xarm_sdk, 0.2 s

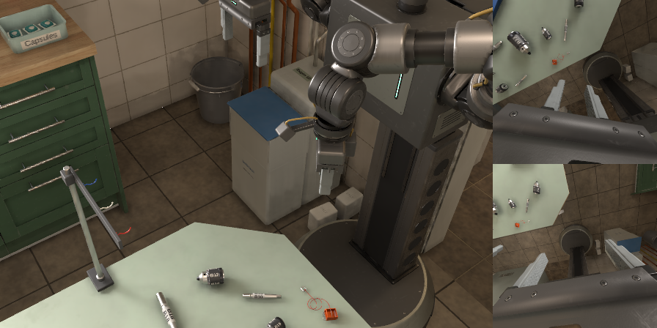R 448 -89 458, 0 0 -100, 0 -100 0, 110. L 467 204 323, -1 0 -100, -66 -76 0, 39. Camera 1023 721 1098, -41 -58 -70, -81 58 0
right.set_servo_cartesian([448.2, -89.5, 457.8, -179.9, 0.0, 0.0])
right.set_gripper_position(850)
left.set_servo_cartesian([467.4, 203.5, 322.7, 179.9, 0.3, -40.9])
left.set_gripper_position(298)

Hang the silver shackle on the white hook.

right.set_servo_cartesian([448.1, -89.8, 457.9, -179.9, 0.0, 0.0])
left.set_servo_cartesian([480.1, 200.8, 273.6, 179.9, -0.2, -50.4])
left.set_gripper_position(228)
